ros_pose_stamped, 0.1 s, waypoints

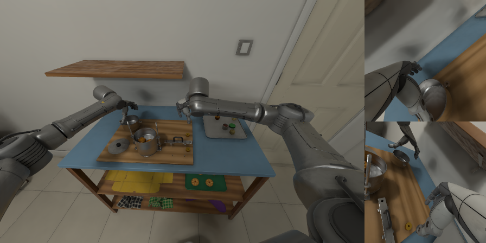R 660 -160 151, 2 -10 -99, 94 33 -1, 38, tips 12 13 134, 16 88 136, 7 47 80, -11 44 71. L 841 152 88, 0 0 -100, -92 39 0, 104, tips 7 31 120, 25 -133 121, 7 -134 121, -11 -134 117. Base. Head -14 38. Camera 141 -21 552, 76 -19 -62, -24 -97 0
right_pose: {position: {x: 0.6596, y: -0.1600, z: 0.1508}, orientation: {x: 0.577, y: 0.815, z: -0.034, w: 0.038}}
right_gripper: {position: 0.0384}
right_thumb: {thumb_x: 0.0124, thumb_y: 0.0131, thumb_z: 0.1344}
right_index: {index_x: 0.0159, index_y: 0.0883, index_z: 0.1358}
right_middle: {middle_x: 0.0066, middle_y: 0.0470, middle_z: 0.0801}
right_ring: {ring_x: -0.0105, ring_y: 0.0437, ring_z: 0.0709}
left_pose: {position: {x: 0.8413, y: 0.1518, z: 0.0875}, orientation: {x: 0.554, y: -0.832, z: 0.001, w: 0.002}}
left_gripper: {position: 0.1037}
left_thumb: {thumb_x: 0.0065, thumb_y: 0.0312, thumb_z: 0.1199}
left_index: {index_x: 0.0247, index_y: -0.1334, index_z: 0.1208}
left_middle: {middle_x: 0.0066, middle_y: -0.1341, middle_z: 0.1209}
left_ring: {ring_x: -0.0110, ring_y: -0.1338, ring_z: 0.1170}
base: {forward: 0.0000, left: 0.0000, turn_left: 0.000}
head: {pan: -0.241, tilt: 0.662}

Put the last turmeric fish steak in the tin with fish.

right_pose: {position: {x: 0.7011, y: -0.2484, z: 0.1205}, orientation: {x: 0.525, y: 0.847, z: -0.048, w: 0.073}}
right_gripper: {position: 0.0385}
right_thumb: {thumb_x: 0.0124, thumb_y: 0.0128, thumb_z: 0.1344}
right_index: {index_x: 0.0159, index_y: 0.0885, index_z: 0.1358}
right_middle: {middle_x: 0.0066, middle_y: 0.0471, middle_z: 0.0794}
right_ring: {ring_x: -0.0105, ring_y: 0.0437, ring_z: 0.0708}
left_pose: {position: {x: 0.8412, y: 0.1528, z: 0.0877}, orientation: {x: 0.549, y: -0.836, z: 0.002, w: 0.001}}
left_thumb: {thumb_x: 0.0064, thumb_y: 0.0313, thumb_z: 0.1202}
left_index: {index_x: 0.0246, index_y: -0.1331, index_z: 0.1206}
left_middle: {middle_x: 0.0066, middle_y: -0.1341, middle_z: 0.1208}
left_ring: {ring_x: -0.0114, ring_y: -0.1338, ring_z: 0.1169}
head: {pan: -0.238, tilt: 0.661}
